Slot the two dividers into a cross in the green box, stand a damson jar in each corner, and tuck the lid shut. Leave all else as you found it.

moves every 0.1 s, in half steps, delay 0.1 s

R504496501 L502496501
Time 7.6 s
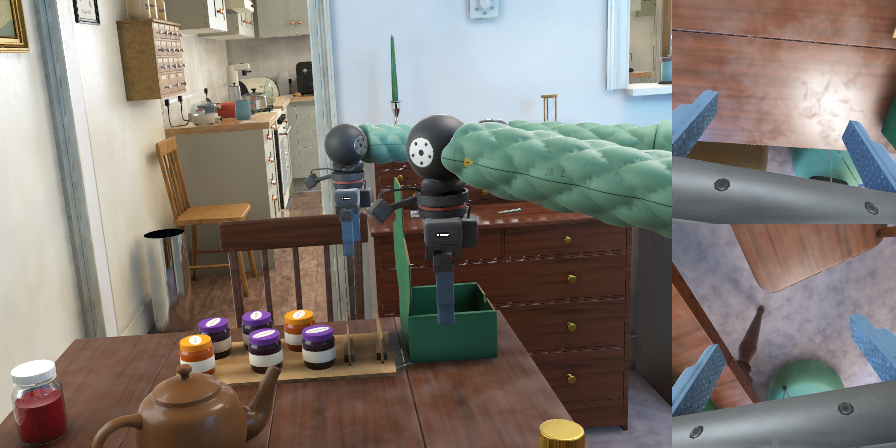C513 R500600630500600500513500599110e593558715 L531586489500600500513500599110e632548414

R502494501 L502494501
R501488502e493498488 L503486503e488490507
R501478502e493486488 L503476503e488480507
R503466503e493474488 L503466503e488468507
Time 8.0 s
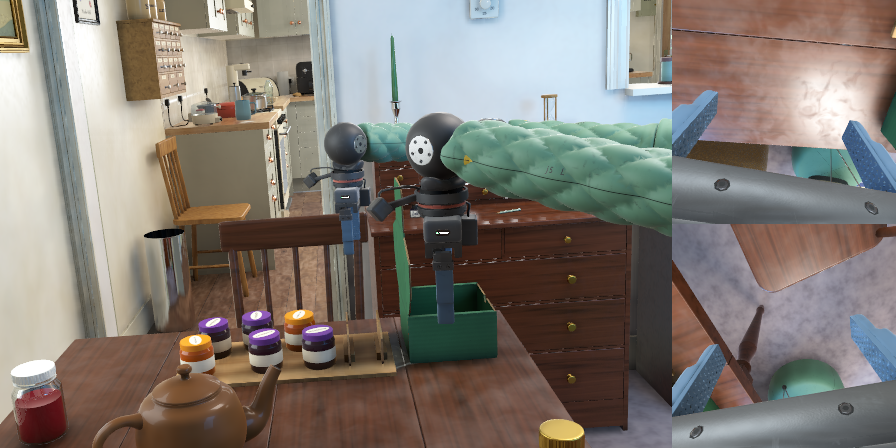C513 R500598630500600500513500599110e593556715 L531583489500600500513500599110e632546414

R504458501e493468488 L504458501e488462507
R504450501e492462485 L502448501e488454507
R502442501e492458485 L502442501e488452507
R502440501e492456485 L501440502e487452509
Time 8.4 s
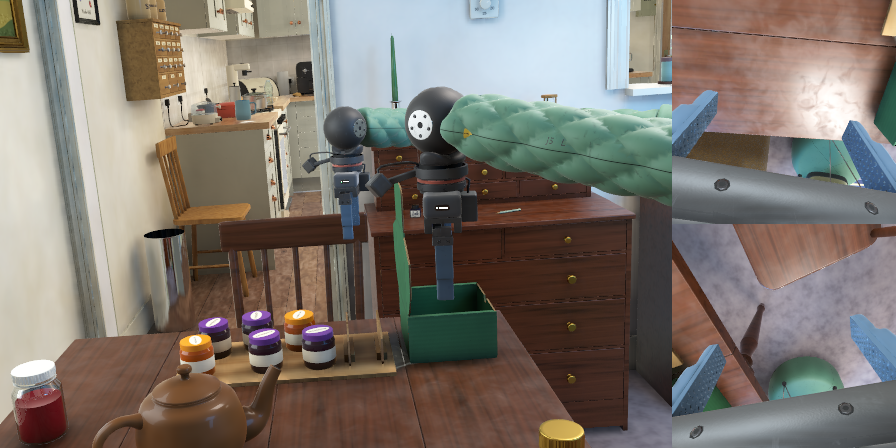C513 R500588630500600500513500599110e593547715 L531574489500600500513500599110e632537414

R502448501e492462485 L503448503e487458509
R503462503e493472488 L503460503e488466507
R501462502e491472487 L502460501e488464507
R501458502e492466485 L502456501e488458507
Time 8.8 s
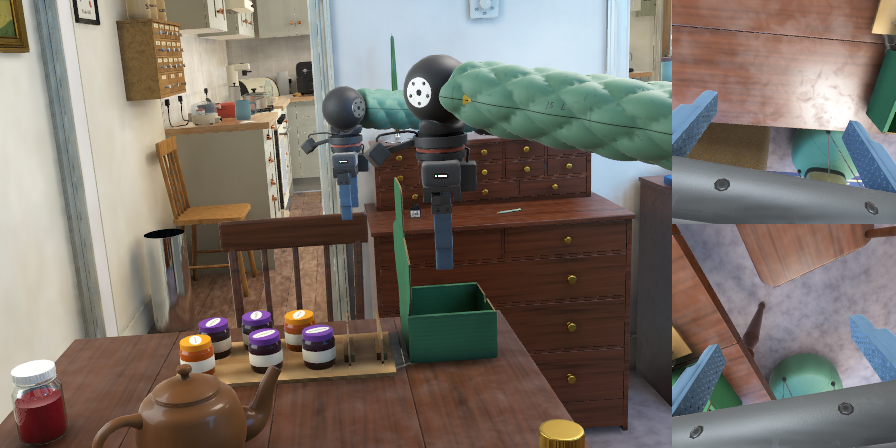C513 R500579630500600500513500599110e593539715 L531565489500600500513500599110e632529414

R502454501e492464485 L501452502e488456507
R504458501e493466488 L503456503e488460507
R504454501e492464485 L503454503e488458507
R504454501e492464485 L504454501e488460507
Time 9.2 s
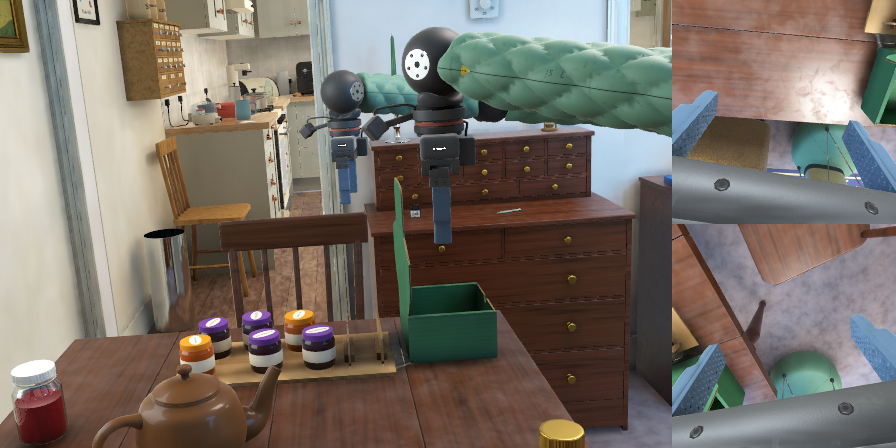C513 R500571630500600500513500599110e594530715 L531556489500600500513500599110e632520414

R502454501e492466485 L502454501e488460507
R501460502e492468485 L502458501e488460507
R501456502e492466485 L501456502e488458507
R503456503e492466485 L503456503e488458507
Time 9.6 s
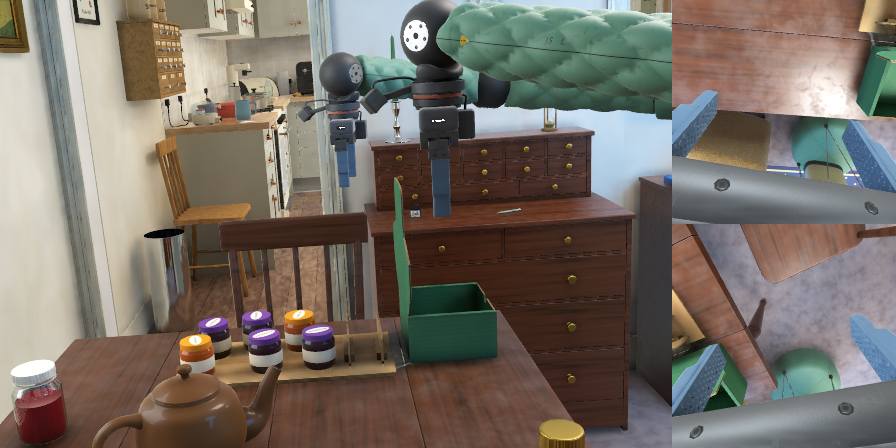C513 R500562630500600500513500599110e594521715 L531548489500600500513500599110e632511414

R504454501e492466485 L503454503e488460507
R504456501e492466485 L503454503e486460506
R504454501e492464485 L503452503e485458508
R502456501e492464485 L502454501e488456507
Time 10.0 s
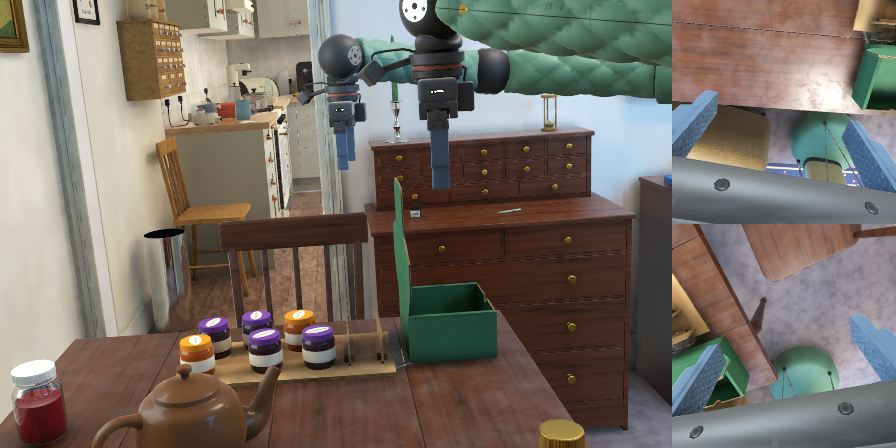C513 R500553630500600500513500599110e594512715 L531539489500600500513500599110e632503414

R501454502e492462485 L502454501e488456507
R501452502e492460485 L502452501e488454507
R503452503e492462485 L503452503e485456508
R504456501e492464485 L503456503e488456507
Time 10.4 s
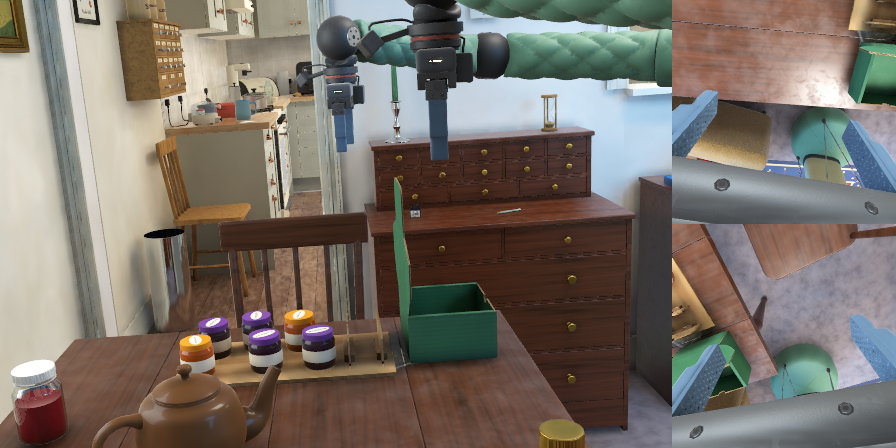C513 R500544630500600500513500599110e594503716 L531530489500600500513500599110e633493414

R504466501e492468485 L503466503e488458507
R504476501e492480485 L504476501e488472507
L504486501e485488508
R501494502
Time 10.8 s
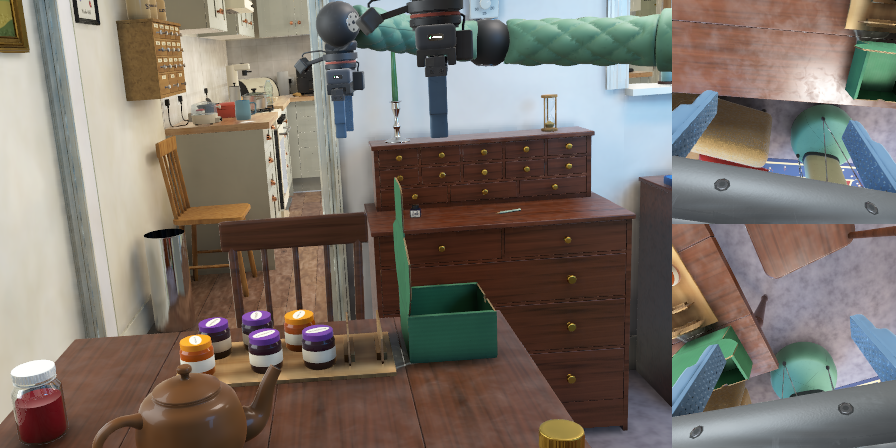C513 R501539630500600500513500599110e594497716 L532525489500600500513500599110e633487414

L501494502
hold
hold
hold
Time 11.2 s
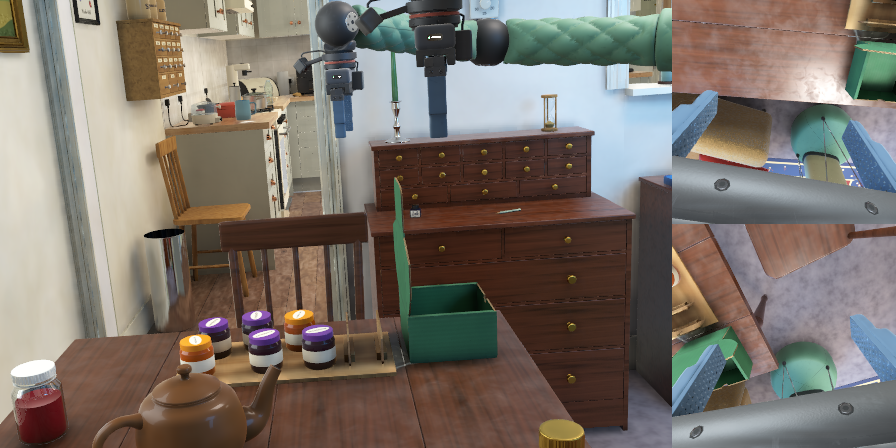C513 R500539630500600500513500599110e594497716 L531525489500600500513500599110e633487414

B503500504
B508500512
B515500521
B519500527
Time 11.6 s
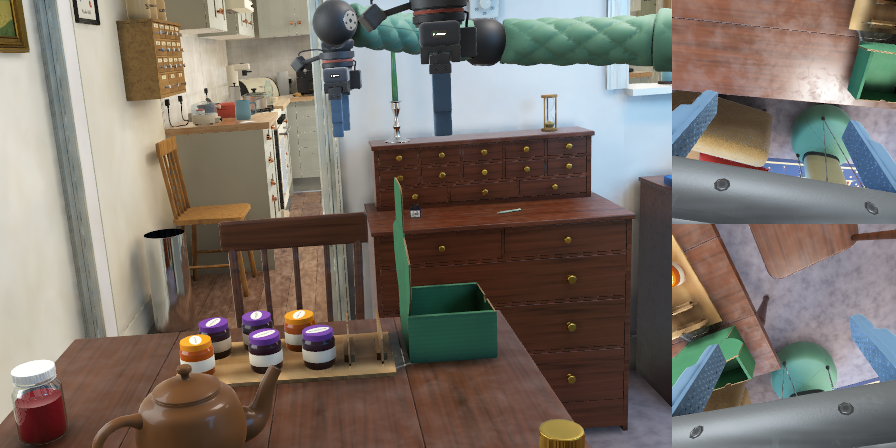C513 R497539623500600500510500600110e586497712 L532525483500600500510500600110e635487412

B520501528
B517501524
B511500515
hold
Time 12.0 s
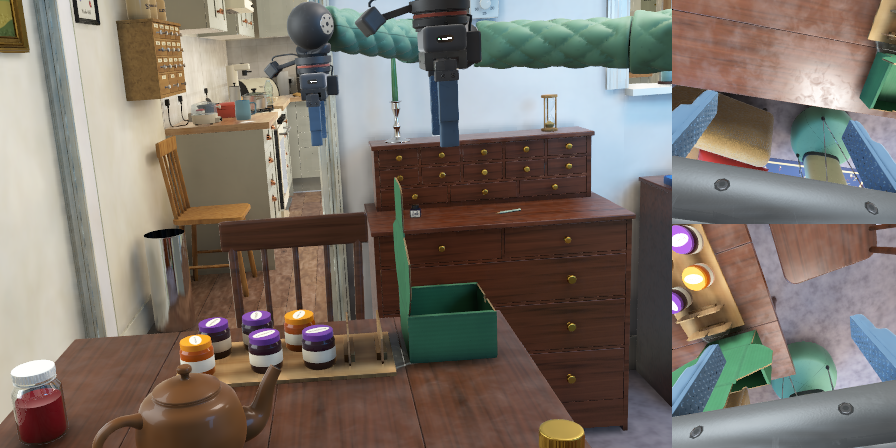C513 R487540608501600501503499600110e572497703 L531526471500600500503500600110e641487407

hold
hold
hold
hold
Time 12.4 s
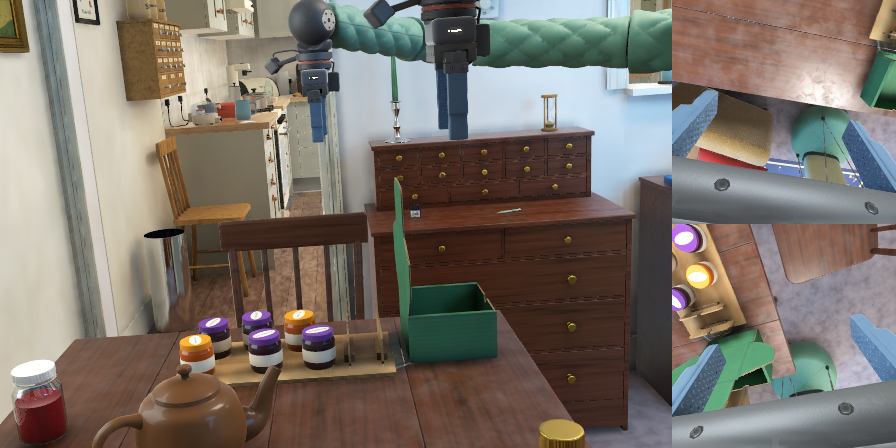C513 R488538609500600500503500600110e572497703 L533524472500600500503500600110e641487406

hold
hold
hold
hold
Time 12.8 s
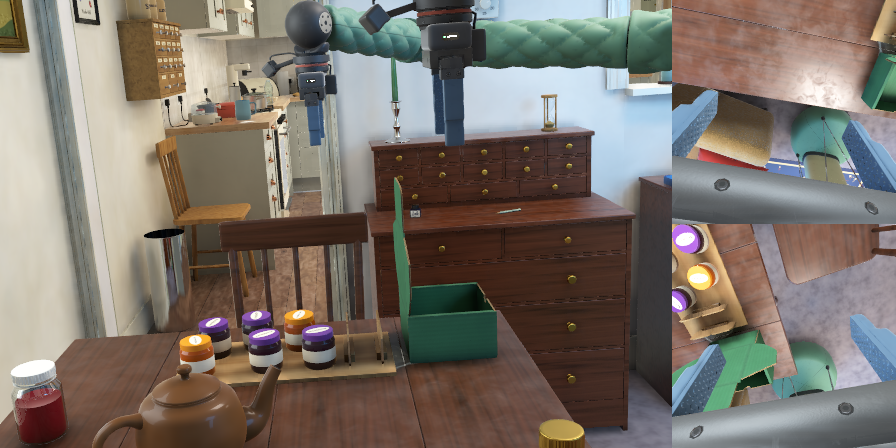C513 R487539608500600500503500600110e572497703 L532525471500600500503500600110e641487407

hold
R507510491498488501460 L496512513505508504460
R510526478496474501460 L489530526511520505460
R515544461493458502460 L480552540519532507460
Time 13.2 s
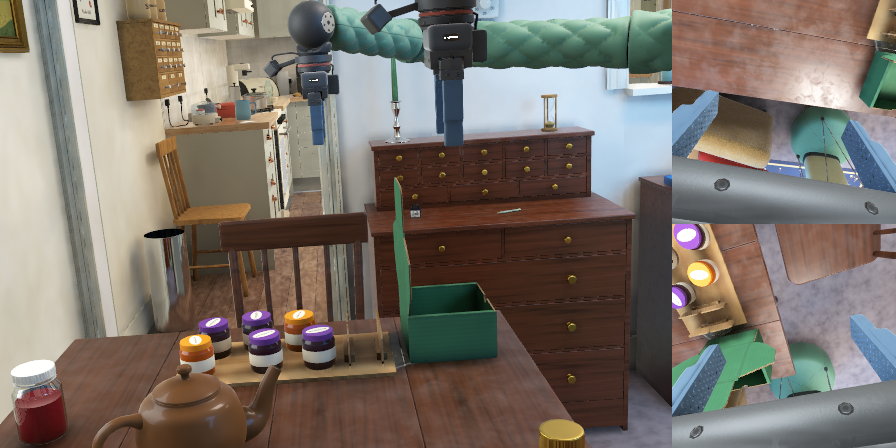C513 R489542606500600499494501600095e572499703 L531528474498600504509496600087e640489407

R518552451489446503460 L477564552524540509460
R522568444488436505460e489552474 L474576563528548512461e479518507
R521576439488432507464e486552467 L472580569531554515500e468532512
R519590433487430509500 L471584573533556516500e458538517
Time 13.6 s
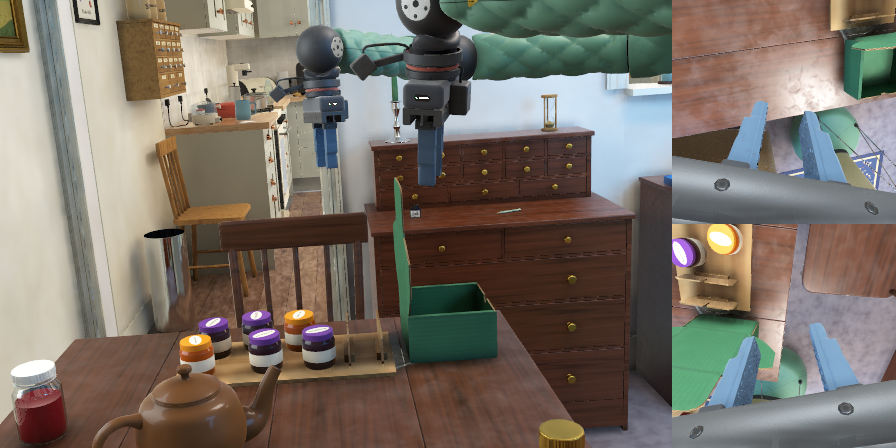C513 R492556594499600491452507588030e570508700 L525544485495597524542480589030e637494407

R514598429487432511500 L472586571533556516500
R510606426488432513500 L471584573532554519500
R508604427487432515500e490568447 L470584570532552526500
R510606426487432515500 L471586573533548530500
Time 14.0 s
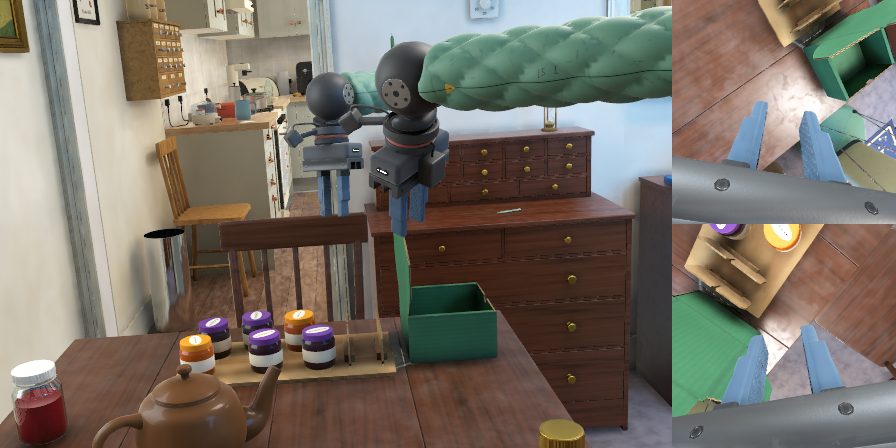C513 R494577579498598481416508554030e569522693 L519562500497588547575471560030e630502410

R512604429487432515500 L470584570533546536500
R513598433488436513500 L472586571533546538500
R509580444490446512500 L470582569533544538500
R508560457492458508500e498544449 L474586572531542536500e447584541
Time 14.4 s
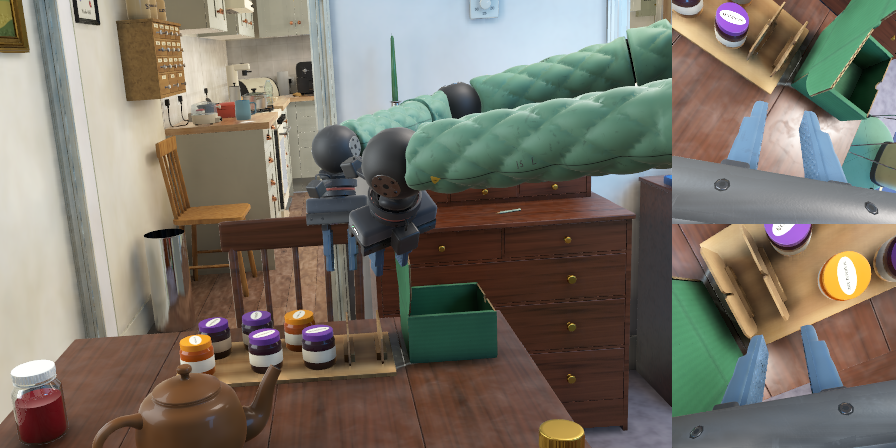C513 R496598565499596473401502511030e569536684 L512580514495574567595483525030e624516414

R505538474494474507500 L479586569530538533500e448584546
R503516488497486503500 L491590562522530527500
L502594552514518518500
L511578536506508508500
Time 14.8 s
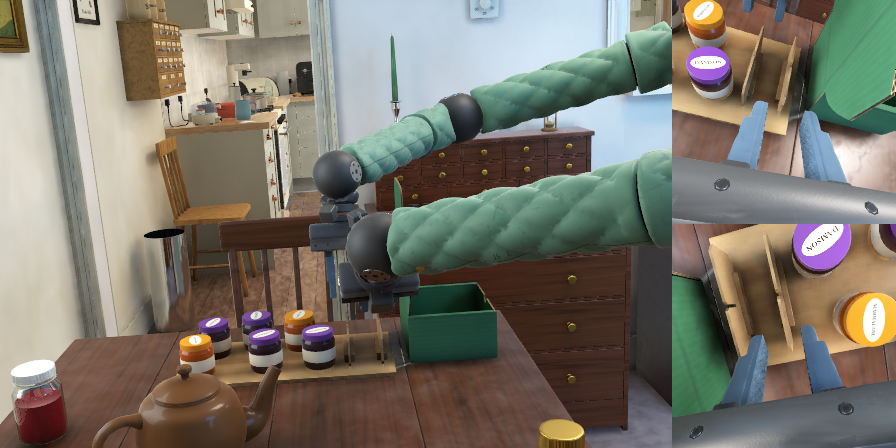C513 R496604561501595470400500498030e569539681 L509600526498562579600499503030e617531421

L512558524e480540526
R504496501 L509528513e484520518
L505508505e486512515
hold
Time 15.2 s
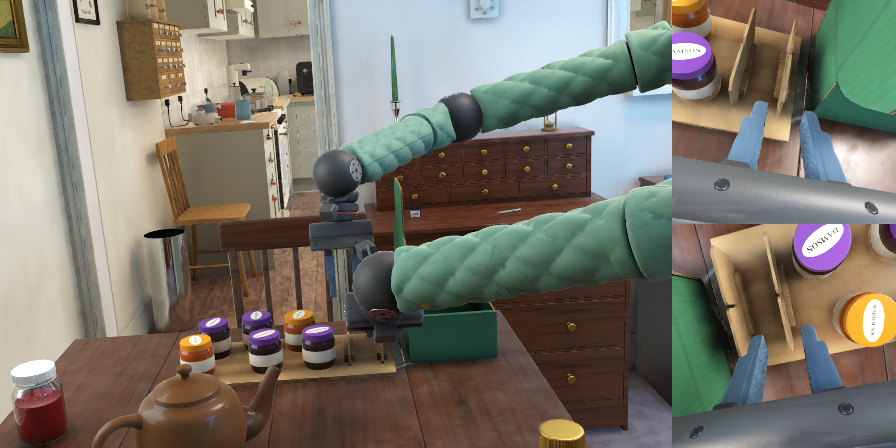C513 R496604561501596470400500498030e569538681 L511608529499561579600500502030e616535423

hold
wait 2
R503494503 L503494503
L505492504
R503494503
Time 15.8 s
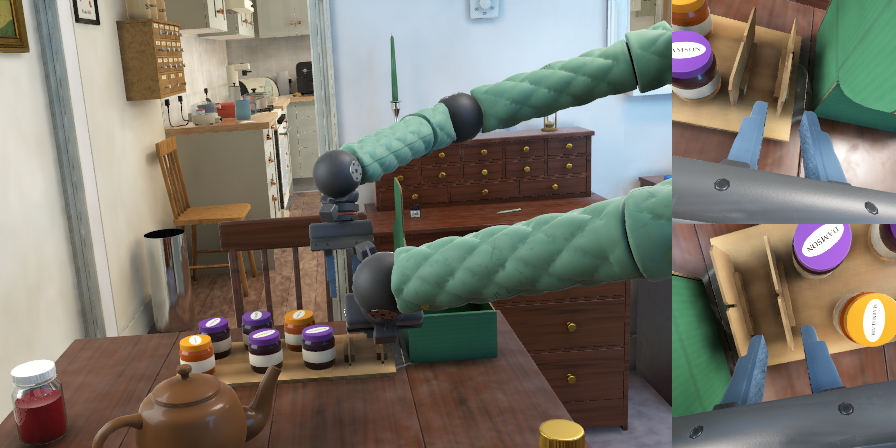C513 R496603561501596470400500498030e569538682 L510608529499561579600500502030e616535423

hold
hold
R502516501 L501510519
R500536500 L499522533
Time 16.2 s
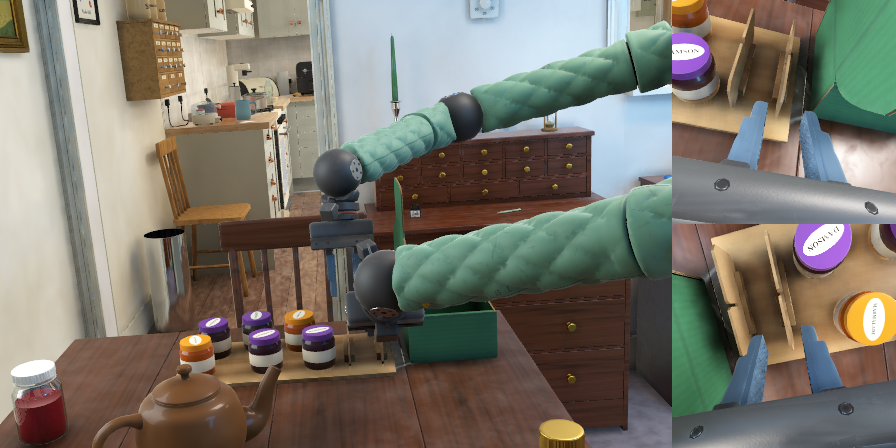C513 R496603561501596470400500498030e569539681 L511608529499561579600500502030e615535424

R502544501 L499528541
R501538502 L500524537502498501500
R504534501 L502522536e476520526
R502530501 L503518528e476516525
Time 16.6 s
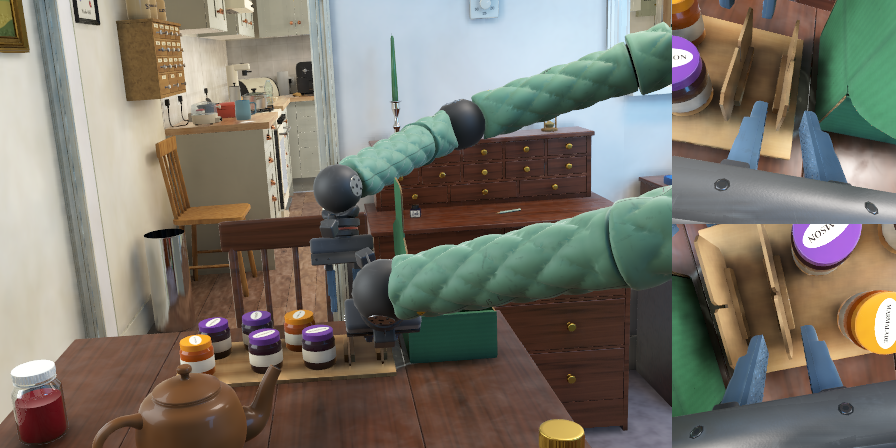C513 R496613561501596470400500498030e570544680 L510614537498560580600500502030e612539427

R502516501 L501508519e479514521
hold
hold
R502496501499500502469 L502496501498500499470
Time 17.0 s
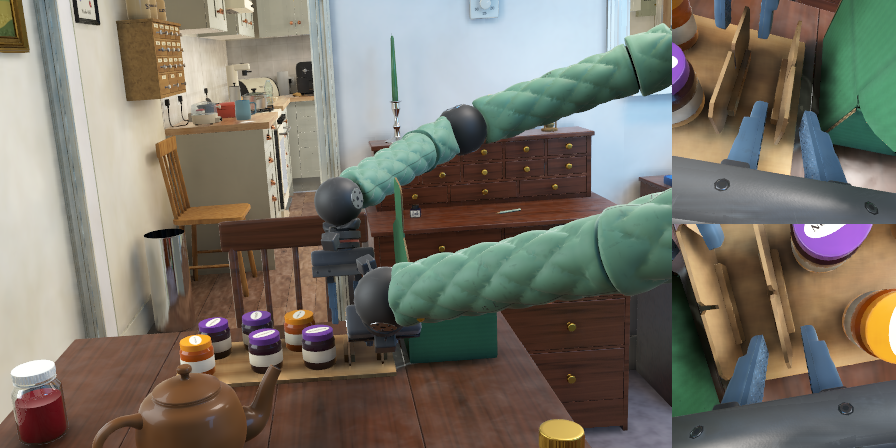C513 R496616561501596470400500498030e570545679 L510616540498560580600500502030e611539428

hold
hold
hold
hold
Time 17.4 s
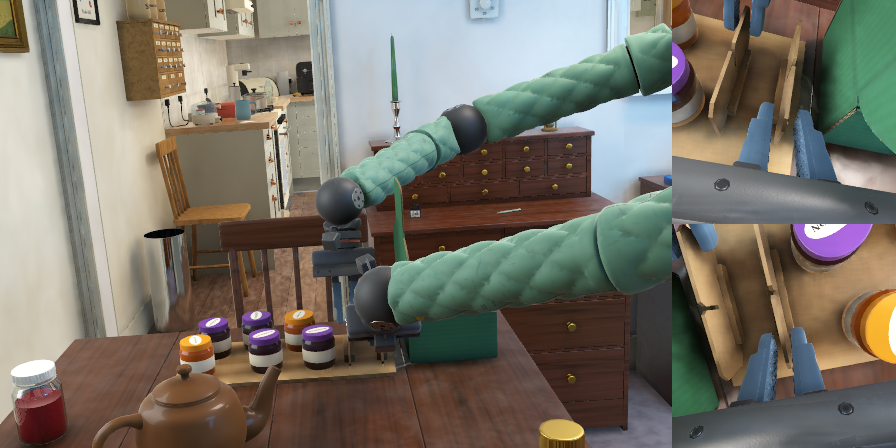C513 R496616561500595470400499498002e570545680 L510616540498561580600500502002e610539429

hold
hold
hold
R503472503 L504476487
R506448502498502499500e492480492 L503456474
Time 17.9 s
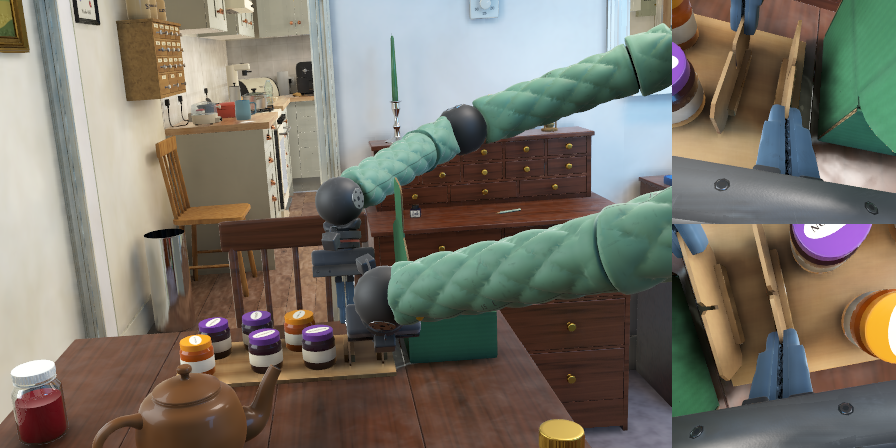C513 R496615561500595470400500498001e570545680 L510615539498561580600500502002e611539428

R519432493494508500500 L503440466501496496500
R529434487486518498500 L502434469503492490500
R509432496473530494500 L496422470506480479500
R476430512461538491500 L491412473507470467500e506466487
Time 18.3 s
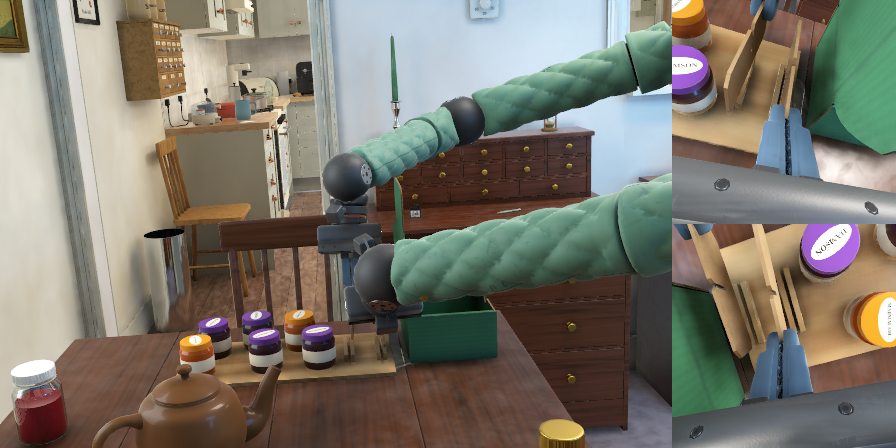C513 R499601559497592461401501510001e571542686 L510602532497559581599492509002e615533423

R442430527456544488500 L490396470511460455500e509452482
R424430533454544487500e518532524 L490382470512456449500e511450482
R417430535454544487500e515532514 L491376466513456447500e513452483
R416428533454544487500e513532506 L491374466513456447500e513452485
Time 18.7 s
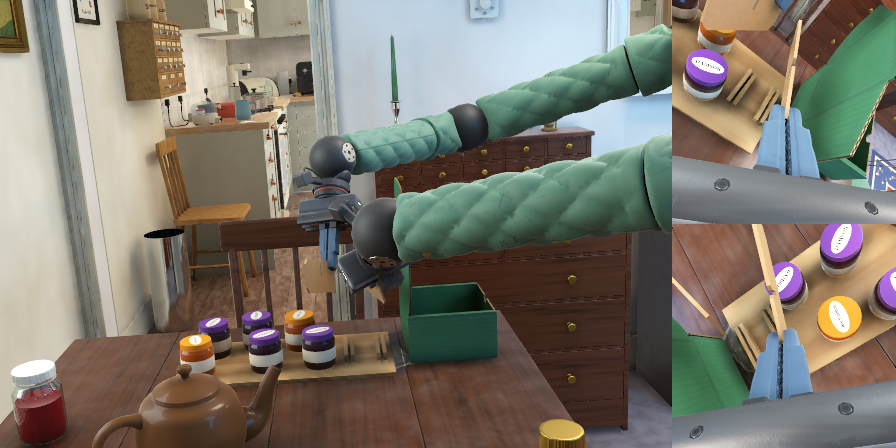C513 R485587565489576437409518537001e575547695 L507580525492554583584459536002e620521417

R419428529452544485500e511534497 L488374468515456446500e510454488
R426420525452544485500e510530494 L486372469515456446500e507456491
R461404514452540485500e513526506 L485372471518458445500e504456495
R504390499454534485500e515520519 L485374473520460445500e501460496
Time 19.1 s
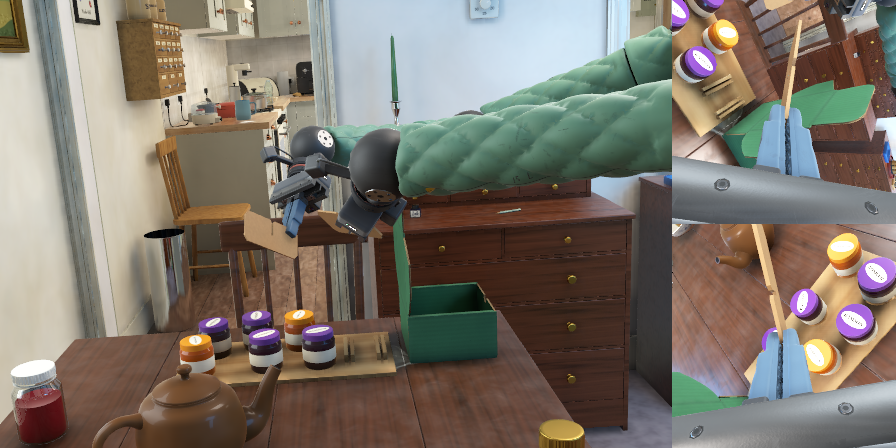C513 R471572569475555420427543552001e579552699 L504554518485550586548428550002e625510413

R545382488461526485500e515510527 L486372477520460445500e498460499
R573388477466518486500e515504529 L489378489520460445500e495460503
R582390473468514487500e511500526 L494390515522462444500e488474507
R582396473470512487500e509496521 L500404544524464442500e480486511
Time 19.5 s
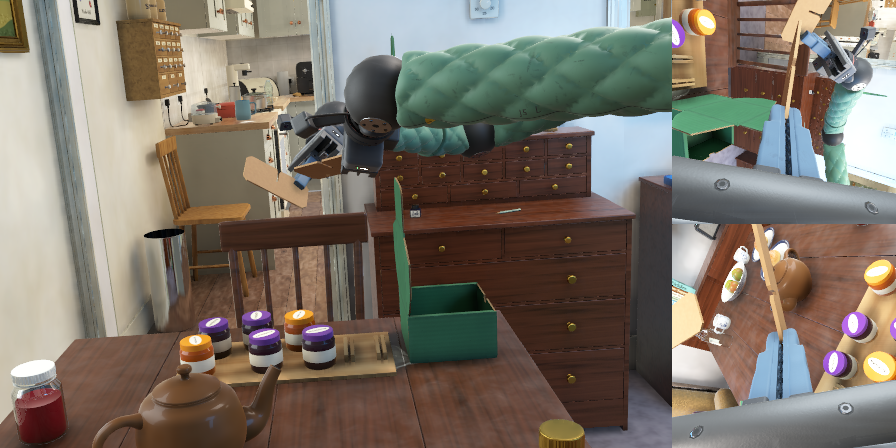C513 R483549565466536413440563550001e582551708 L502530516479544588501411545002e628501412

R564416480476508489500 L509424573524466442500e470500517
R547438486483506493500 L511426588526466443500e465496521
R526466495490504497500 L515432596527466441500e465496521
R513488497 L515432596529466442500e462492525
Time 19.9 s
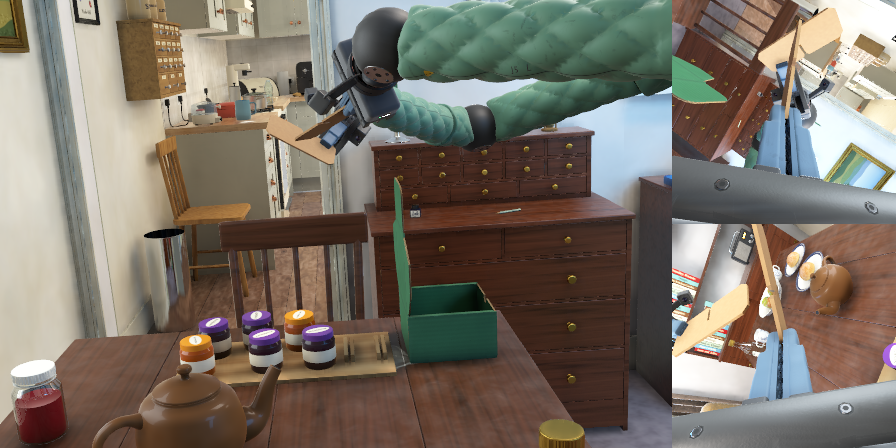C513 R492536562463527411447572544001e584550712 L503516532474537589455414523002e624499414

L514428591528468444500
L514434589526468445500
L509438586523470448500e458460532
L503456580521474454500e455472533
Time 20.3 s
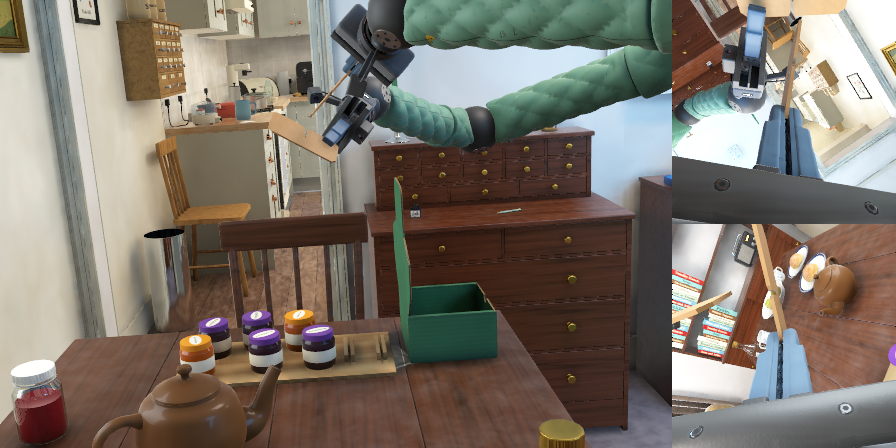C513 R492536562463527411447572544001e584549712 L505502550468532589423436495002e619491418

L480502565514484471500
L460546553
L453566543501498498500
L455562535
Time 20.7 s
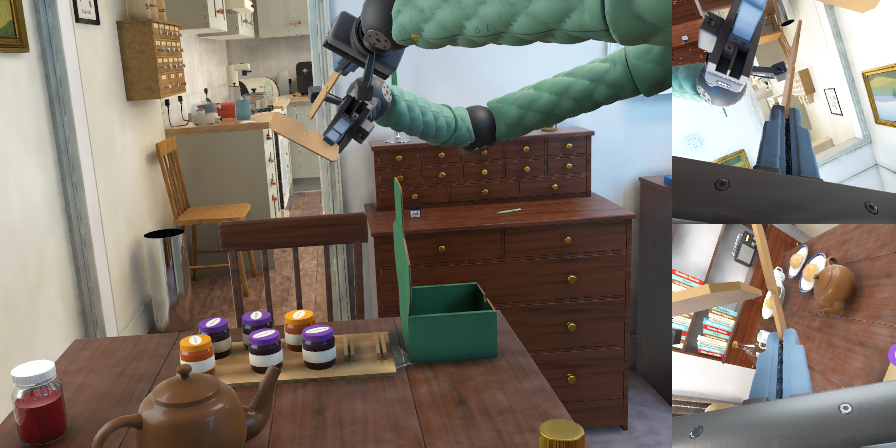C513 R492536562463527411446572544001e584549712 L498509562465530589416447485002e609492425

L468546526
L481532517
L491516510
hold
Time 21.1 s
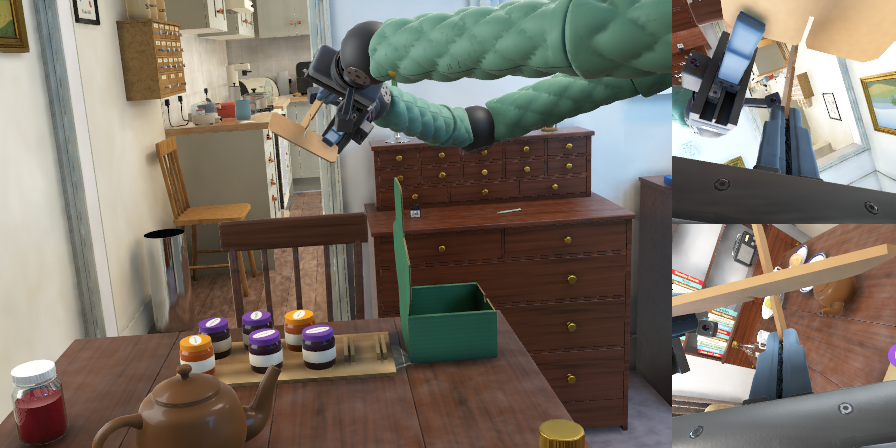C513 R492536562463527411446572544001e584549712 L492517565465530589417447485002e604497429

hold
hold
R502496507 L501496498498498499500
R503492511 L499496496496498499500
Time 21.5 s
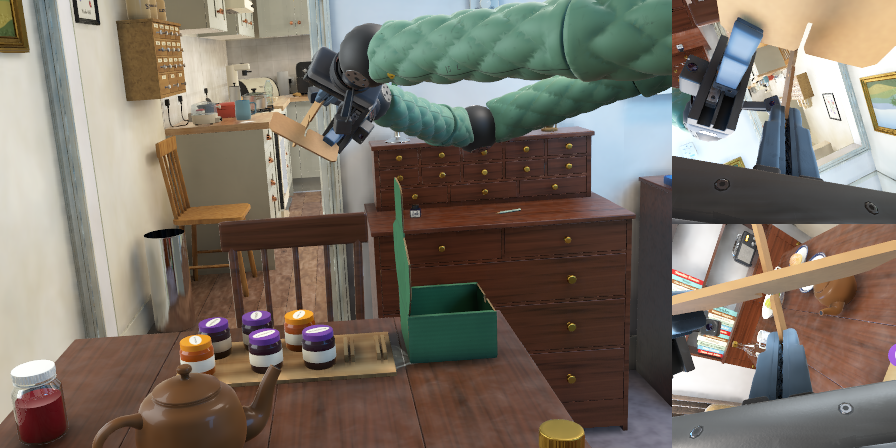C513 R492536562463527411446572544001e584549712 L492517565465531588417447485002e604496429

L501496496496498499500
R505494505
R504494507 L503500497
R505492512 L500502492
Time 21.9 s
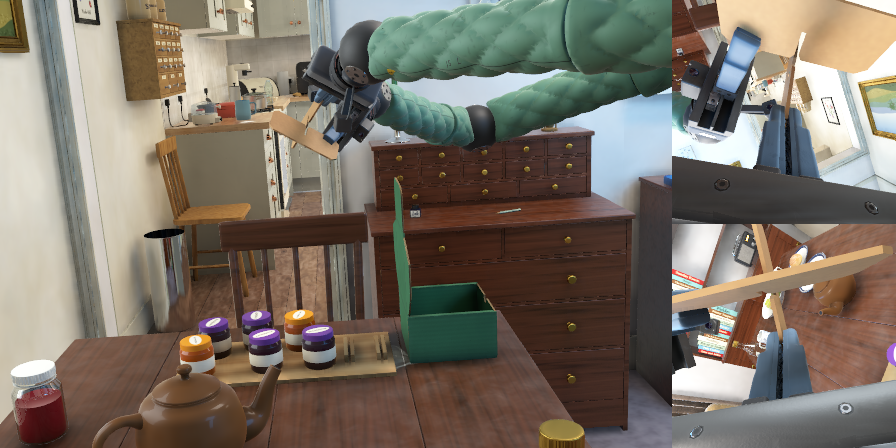C513 R493535564463527411446572544001e584549713 L492517564464532587416447485002e604495429

R504488516 L501504488e492512506
R505488518 L501504488
R505488518 L501502488
R505490518 L501504488
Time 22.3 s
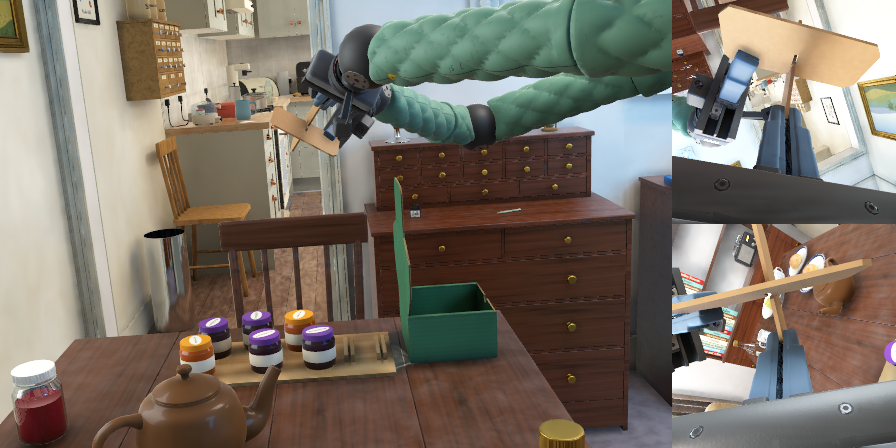C513 R493533567463527411446572544001e585548715 L491519561464532588416447485002e605496427

R504490516 L501504488
R502490515 L499504487
R503492513 L499502487
R505492512 L502500492
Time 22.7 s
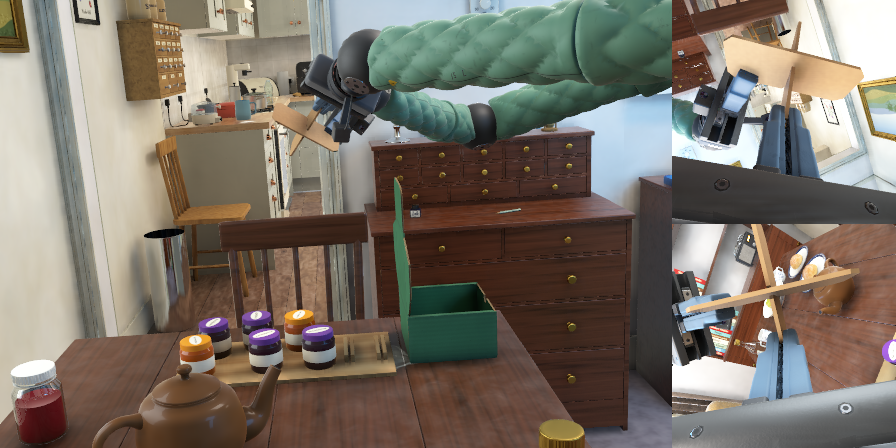C513 R493532569464527411446572544001e586548717 L491520559464532588416447485002e606497427

L504498495
R502496507
L502496499
hold
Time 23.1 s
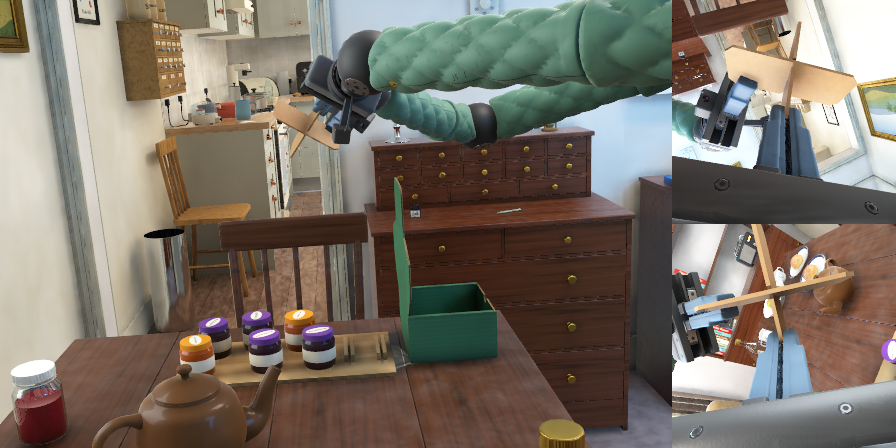C513 R494532570464527411446572543001e586548717 L491520558464532588416447485002e607498426

R503496505
R503496505
L504496501500500500514
hold
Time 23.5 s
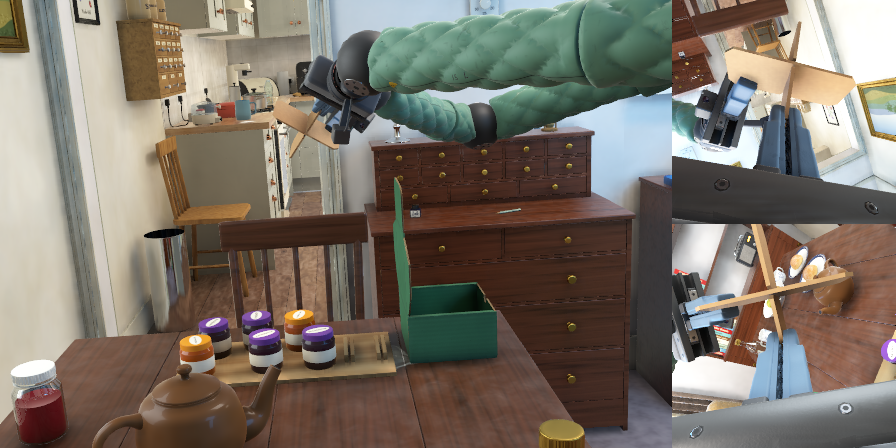C513 R494532570464527411446572543001e587548718 L491520558464532588416447485003e607498426

hold
hold
hold
hold
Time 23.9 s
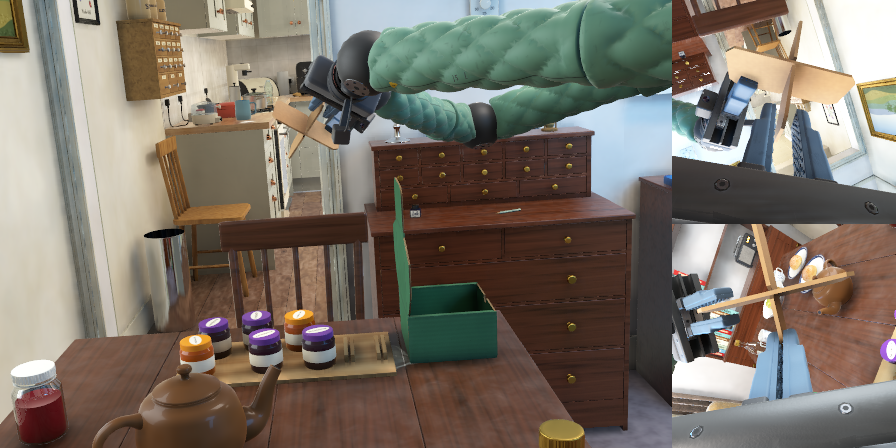C513 R493532570463527411446572544001e587548718 L491520557464532588416447485016e607498426

L504494499
L513486477
L517480455497500503540
L500494456486504513540
R508496502502498501500 L474514476473512522540
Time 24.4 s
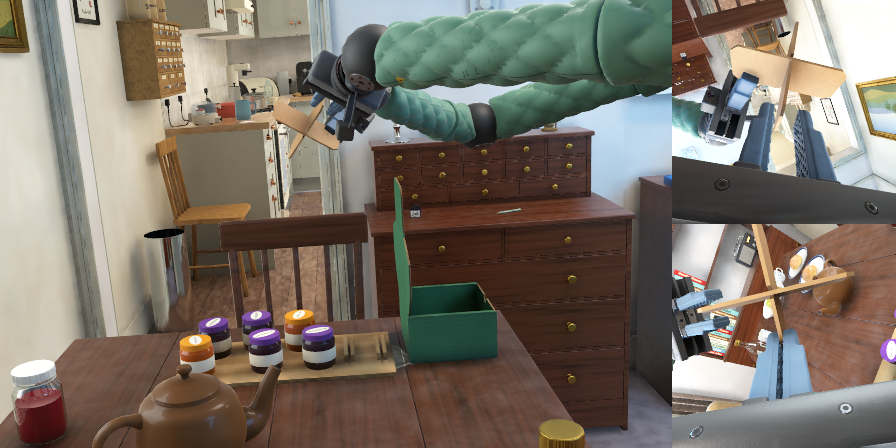C513 R494532570463527411446572544001e587548718 L492519550464534587418444488041e611498423

R526498505509494505500 L441538504460518530527e437490553
R548498507519490507500 L420552519452520538500
R581496508530482513500 L414558524449520542500
R607492505541476518500e497448524 L417562520446522543500
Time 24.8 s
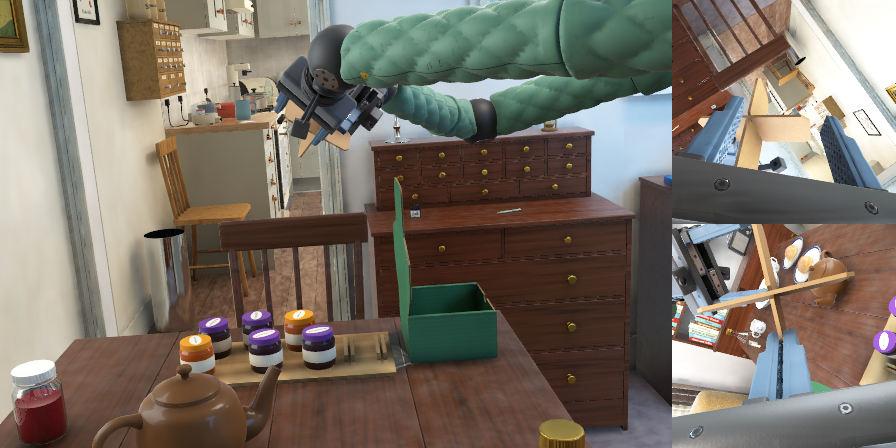C513 R502532571468536412440564548001e587544721 L477529552465551578435427518068e600495433

R621490505546472521500e494432523 L429572515447528541500
R628488503548470522500e491426516 L440582512446532537500e431506582
R626494504550470520500 L450594507447534533500e434514579
R620502503550468520500 L456598508448534531500e439516578
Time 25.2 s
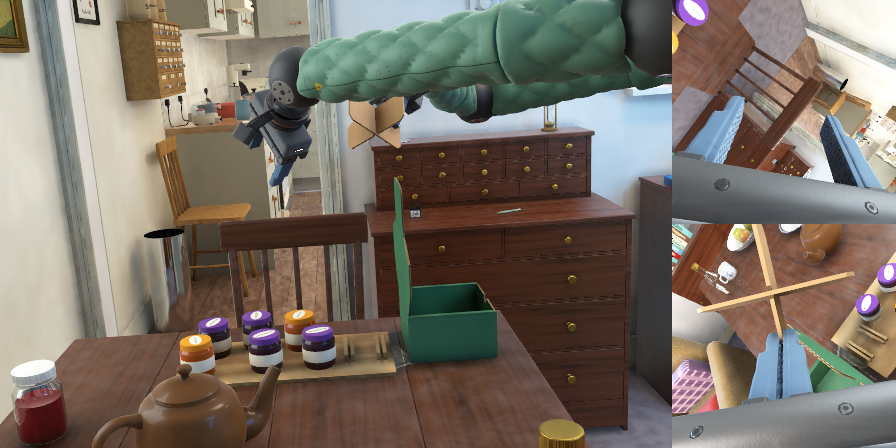C513 R527531571477559422422537551001e587528727 L464545554464568564463427557068e588494446

R607526503551462518500 L459606507446536530500e440522581
R593554503550458516500 L459602507446540529500e441524585
R572578504545456511500 L461600506448542523500e442530590
R558590502541458509500 L461600506449542519500e442536596
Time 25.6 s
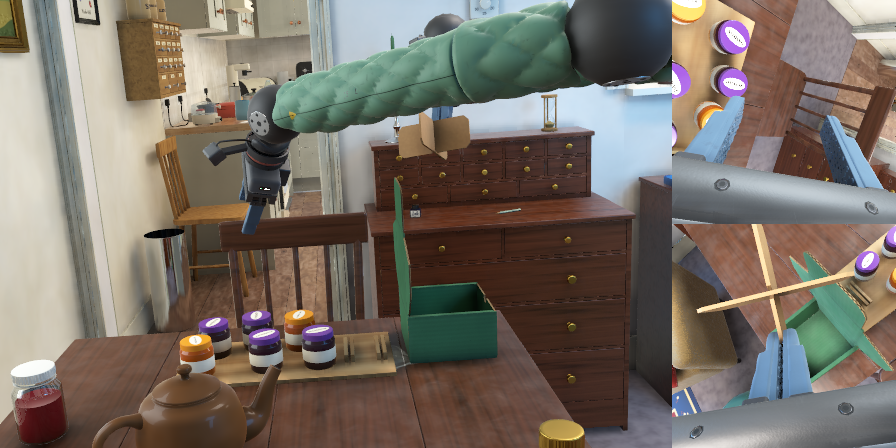C513 R545541572488580441407511535001e583519724 L455568555466582546496450587068e578497460

R548600499540458507500 L460600508450546517500e444540603
R538604498536460506500 L463596506451546513500e447542608
R515608498529468506500 L467586505455542512500
R494612498522476504500 L472574505459538511500
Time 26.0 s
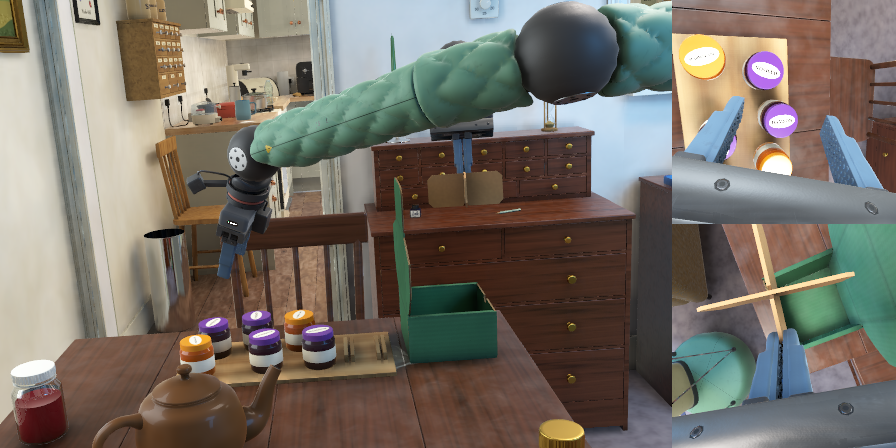C513 R552563571497592461400501509001e579521716 L446588556469591527530483594068e569503477

R477612500514484502500 L478554504469528508500
R467608499510488501500 L486536504478518504500
R469590500508492502500e494540476 L493514502489508503500
R480562498504494501500e495528480
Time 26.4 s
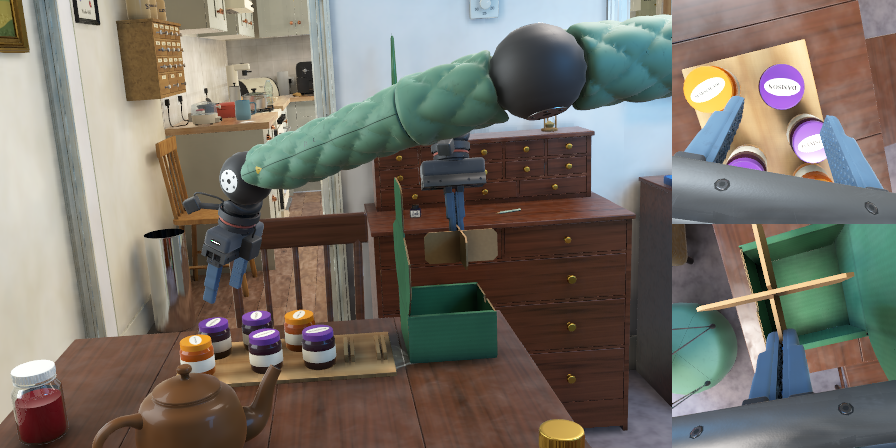C513 R546586571500595469400500499001e577529710 L442598556469594516545500590068e565507486

R490530499
hold
hold
hold
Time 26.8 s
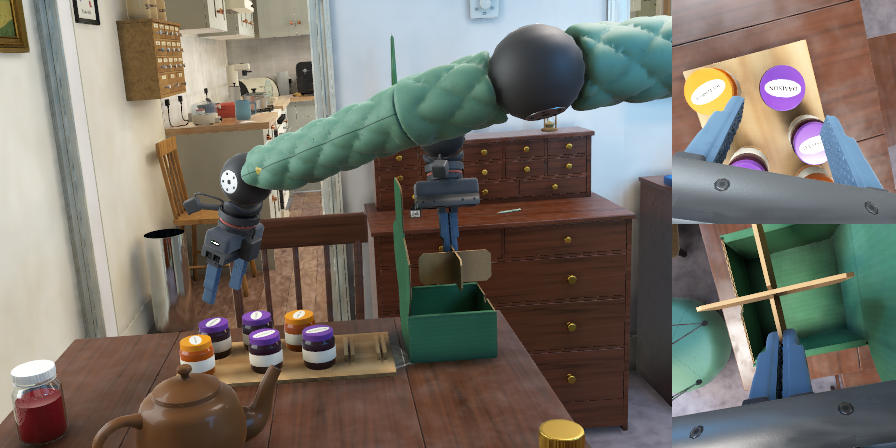C513 R545590571500595469400499498001e577531709 L442597556468594516544500590068e565507486

R483514501 L488520507e486536550
R468534502502500501500 L475540514e479554573
R473554501 L472552519e479566583
R487564501 L475546514
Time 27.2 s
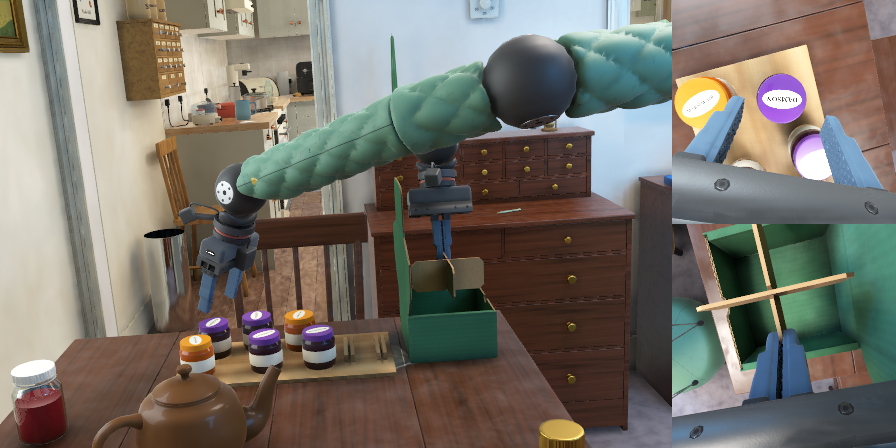C513 R540596571500596470400500498001e577534707 L438604558469594516544500590068e563512493

R500570500 L487540509
R504564501 L498528501
R504558501 L504514501
R504550501e503528488
